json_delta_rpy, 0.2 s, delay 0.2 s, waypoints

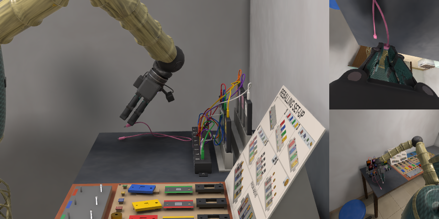R 582 -204 92, -54 24 -80, -40 -92 0, 15. Base. Camera 284 -1889 521, 23 94 -23, 97 -24 -3

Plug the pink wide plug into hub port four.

{"arm": {"position": {"x": 23.6, "y": -18.6, "z": 11.7}, "rotation": {"roll": -3.8, "pitch": -8.7, "yaw": 1.3}, "grip": 0.00}, "base": {"forward": 0.1, "left": 0.0, "turn_left": 0.0}}
